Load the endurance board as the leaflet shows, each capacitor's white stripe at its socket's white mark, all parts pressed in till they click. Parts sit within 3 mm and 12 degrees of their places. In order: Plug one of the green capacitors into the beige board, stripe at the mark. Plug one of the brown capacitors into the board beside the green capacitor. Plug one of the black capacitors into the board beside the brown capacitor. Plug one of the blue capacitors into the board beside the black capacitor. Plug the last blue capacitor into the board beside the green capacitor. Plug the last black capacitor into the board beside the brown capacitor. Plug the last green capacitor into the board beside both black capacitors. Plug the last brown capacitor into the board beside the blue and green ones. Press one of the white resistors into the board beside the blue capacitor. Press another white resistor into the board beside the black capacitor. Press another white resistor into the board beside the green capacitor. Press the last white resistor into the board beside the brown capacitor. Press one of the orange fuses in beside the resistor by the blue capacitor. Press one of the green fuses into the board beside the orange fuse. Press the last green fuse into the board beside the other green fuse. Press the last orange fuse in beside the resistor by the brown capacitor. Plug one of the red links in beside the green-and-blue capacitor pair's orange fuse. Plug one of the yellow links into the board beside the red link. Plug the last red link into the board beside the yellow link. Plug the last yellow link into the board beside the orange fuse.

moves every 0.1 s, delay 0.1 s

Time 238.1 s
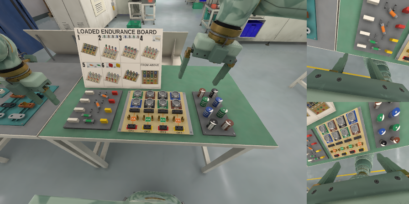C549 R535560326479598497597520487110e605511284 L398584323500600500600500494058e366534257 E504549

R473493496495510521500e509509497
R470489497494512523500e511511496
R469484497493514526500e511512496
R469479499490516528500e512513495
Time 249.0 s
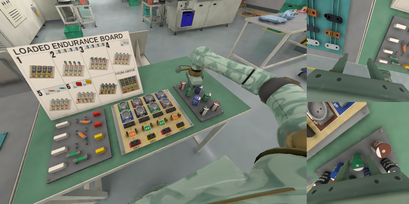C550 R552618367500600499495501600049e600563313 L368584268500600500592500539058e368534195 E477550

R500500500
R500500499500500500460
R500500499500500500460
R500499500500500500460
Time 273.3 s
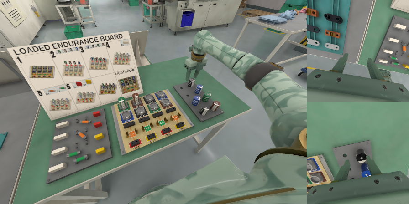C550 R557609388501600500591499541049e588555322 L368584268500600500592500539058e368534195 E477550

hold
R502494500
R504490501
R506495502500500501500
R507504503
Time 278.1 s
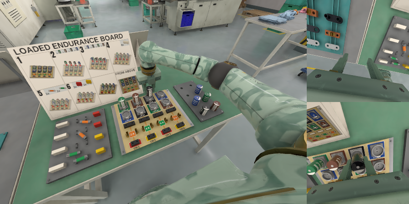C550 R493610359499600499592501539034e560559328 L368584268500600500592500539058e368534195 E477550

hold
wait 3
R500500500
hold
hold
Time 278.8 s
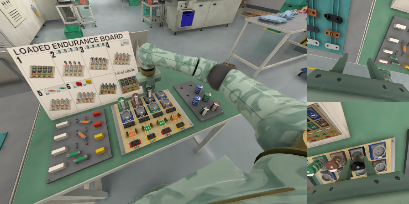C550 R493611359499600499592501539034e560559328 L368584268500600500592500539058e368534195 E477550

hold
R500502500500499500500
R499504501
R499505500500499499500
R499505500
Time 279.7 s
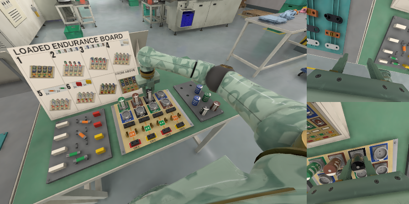C550 R493614360500600500591500540034e558561327 L368584268500600501592500539058e368534195 E477550

R500510499
R500511499
R500511499
R500508499
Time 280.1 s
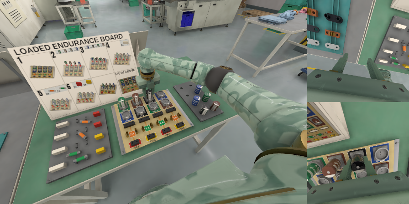C549 R493616360500600500592500540034e558562328 L368584268500600501592500539058e368534195 E477550

R500504499
R500500499
R500498499
R500497499
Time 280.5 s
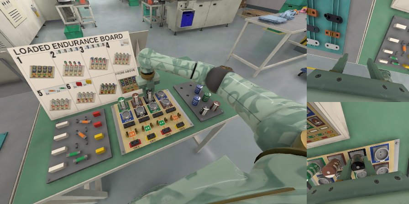C550 R493615360500600500592500540034e559561327 L368584268500600500592500539058e368534195 E477550

hold
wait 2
R500497499500500500515
hold
hold
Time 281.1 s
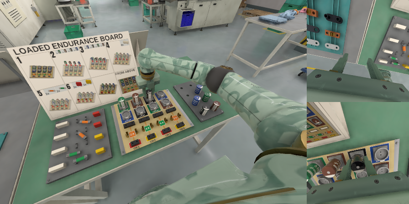C550 R493615360500600500592500540049e559561327 L368584268500600500592500539058e368534195 E477550

hold
R501497500
R501491500
R500482500500499500500
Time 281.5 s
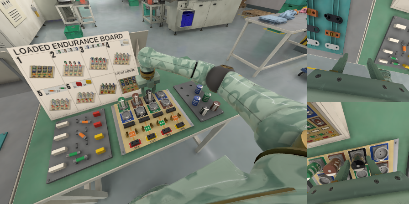C550 R493613360500600500592500540049e559560328 L368584268500600500592500539058e368534195 E477550

R500472499500498500500
R507470498500496500500
R520476497500493500500
R535485495499491500500
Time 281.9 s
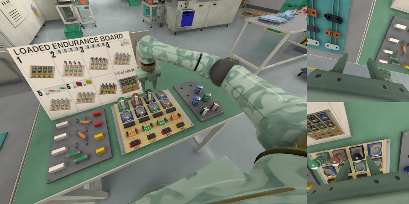C550 R497602359500600500589500546049e564554329 L368584268500600500592500539058e368534195 E477550

R547491494499490500500
R554496492499489500500
R556498492500489500500e550503485
R557500492500490499500e548503481
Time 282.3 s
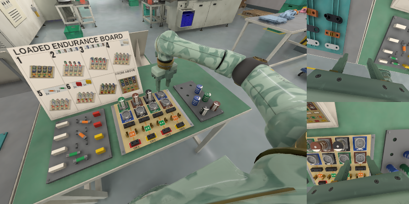C550 R518599357499600500581501559049e584554324 L368584268500600500592500539058e368534195 E477550

R556500492499490499500
R556501492499490499500
R557503492499489499500
R554507492499489499500
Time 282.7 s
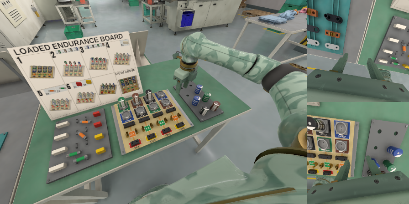C550 R541600354500600500571500571049e603553314 L368584268500600500592500539058e368534195 E477550

R550512493499490500500
R539515494500490500500
R523516497500490499500
R510514499500492499500
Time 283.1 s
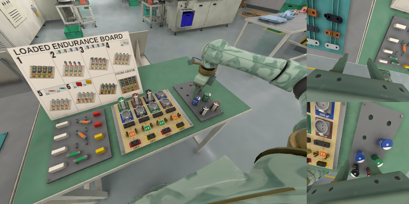C550 R557606352500600499559501581049e614551305 L368584268500600501592500539058e368534195 E477550

R503508500500496500500
R501503500
R500501499
R500501499
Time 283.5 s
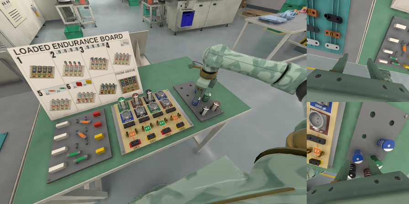C550 R558609352499600499556501583049e614552304 L368584268500600500592500539058e368534195 E477550

hold
R500500500
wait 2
R500504500500498500500
R500509500500497500500
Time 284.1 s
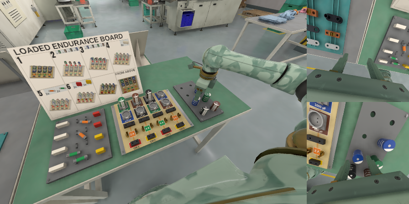C550 R558609352500600499556501583049e614552304 L368584268500600500592500539058e368534195 E477550

R501515500500498499500
R500519500
R500518499
R500513499
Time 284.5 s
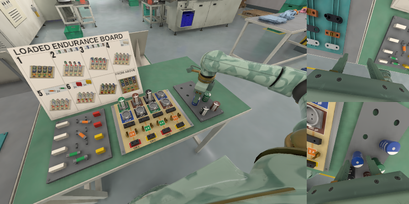C550 R558616352500600499554500584049e613555304 L368584268500600500592500539058e368534195 E477550

R500507500
hold
hold
R501500499500500500460
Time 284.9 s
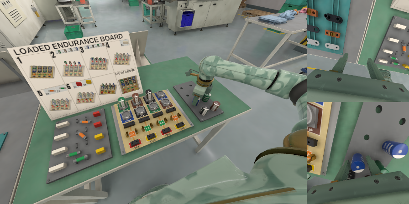C550 R558619352500600499554500584049e613555304 L368584268500600500592500539058e368534195 E477550

R501500499500500500460
R500499500500500500460
R500499500500500500490
R500499500500500500490
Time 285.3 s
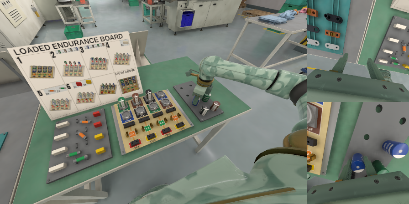C550 R558619352500600499554500584034e613555304 L368584268500600500592500539058e368534195 E477550

R500496499500500500490
R500491499
R500483500500503500500
R497477501500506501500
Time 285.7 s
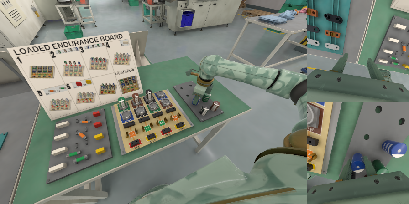C550 R558616351500600499554500584034e614554304 L368584268500600500592500539058e368534195 E477550

R486475504500509501500
R473476508500511500500
R461482512500512500500
R454489515500512500500
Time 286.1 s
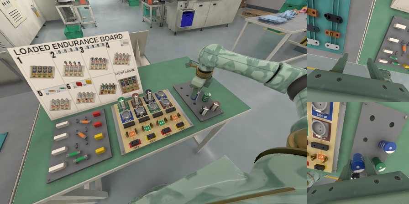C550 R550606354500600499566501575034e606554311 L368584268500600500592500539058e368534195 E477550

R451494516500512500500
R451497516500513500500
R451500515501513500500
R451502515501513501500
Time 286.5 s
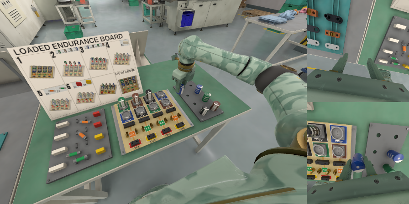C550 R530604361500600498579501562034e588556322 L368584268500600500592500539058e368534195 E477550

R455506514501512501500
R461510512501512501500
R475511508501512501500
R489510504501511501500
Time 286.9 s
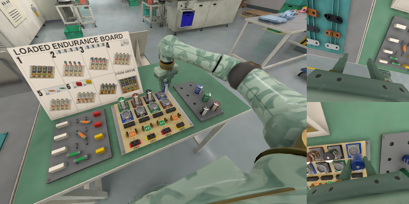C550 R512607366500600498589501546034e572557327 L368584268500600500592500539058e368534195 E477550

R498507501
R500504500500502500500
R501502499
hold
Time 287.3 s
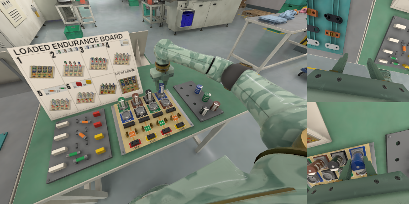C550 R510610367499600499592501539034e571558327 L368584268500600500592500539058e368534195 E477550

R501500500
hold
hold
hold
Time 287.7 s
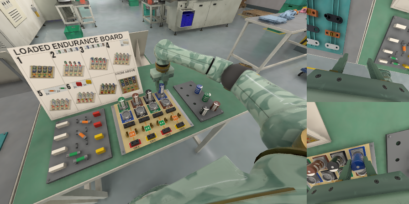C550 R510610367499600499592501539034e571559327 L368584268500600500592500539058e368534195 E477550

R500503500
R500507500
R500507500
R501506500
R501506500
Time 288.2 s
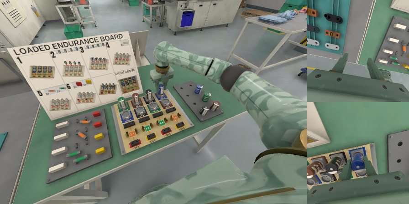C550 R510613367500600499592501539034e571560326 L368584268500600500592500539058e368534195 E477550

R500506500
R500506499
R500508499
R500511499
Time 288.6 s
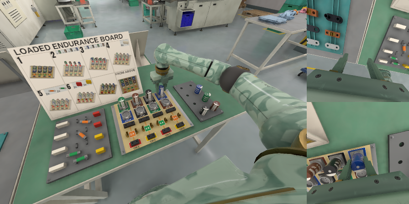C549 R510615367499600499592501539034e571561326 L368584268500600501592500539058e368534195 E477550

R500511500
R500511500
R500508499
R500504499
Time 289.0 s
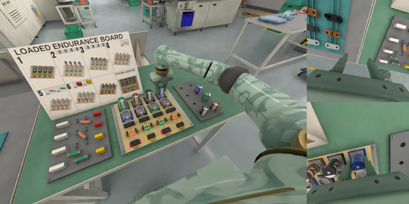C549 R510616368500600499592501539034e570561327 L368584268500600501592500539058e368534196 E477550

R500500499
R500498499
R500497499
hold
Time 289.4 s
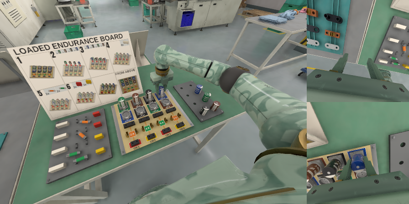C550 R510615367500600499592501539034e571561326 L368584268500600500592500539058e368534195 E477550

hold
hold
R500497499500500500515
hold
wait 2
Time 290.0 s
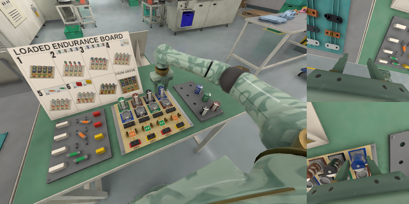C550 R510615367500600499592501539049e571561326 L368584268500600501592500539058e368534195 E477550

R501498500
R501492500
R500483500
R500474499500499500500
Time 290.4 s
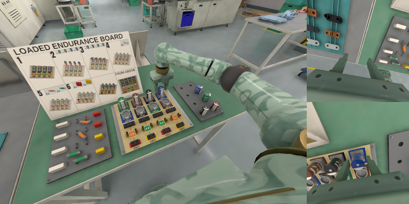C550 R510611367500600499592501539049e571559327 L368584268500600500592500539058e368534195 E477550

R505471500500498500500
R514475501500495500500
R528483503500494500500
R542489505500494500500
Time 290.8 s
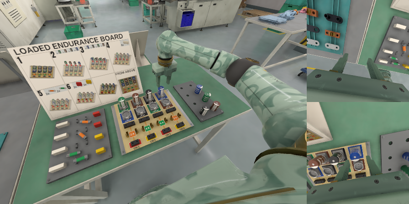C550 R516601368500600500589500545049e577554327 L368584268500600500592500539058e368534195 E477550

R550494505500494500500e535500489
R552497505500493500500e534502487
R552499506499493499500
R552500506499494499500
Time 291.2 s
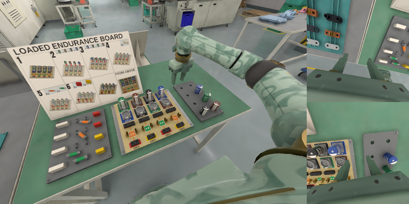C550 R538599371500600499585501553049e591553321 L368584268500600500592500539058e368534195 E477550

R553502506500494500500
R552504506500494500500
R548508505500493499500
R541514504500493499500
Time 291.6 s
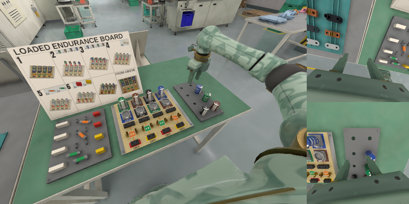C550 R559602373500600499579501561049e602553315 L368584268500600501592500539058e368534195 E477550

R530516503500494499500
R515515502500494500500
R505510501501496500500
R501506500
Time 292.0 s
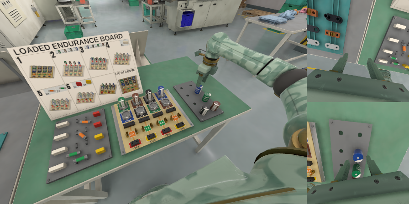C550 R567608374500600499574501567049e605555312 L368584268500600500592500539058e368534195 E477550

hold
R500501499
hold
hold
hold
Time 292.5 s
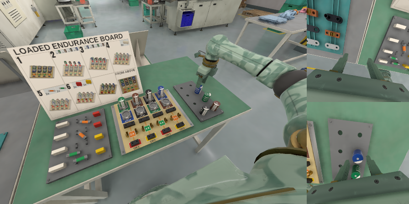C550 R568609374500600500574500567049e605555312 L368584268500600500592500539058e368534195 E477550

hold
R500504500499499500500
R500509500
R500516500
R500520499
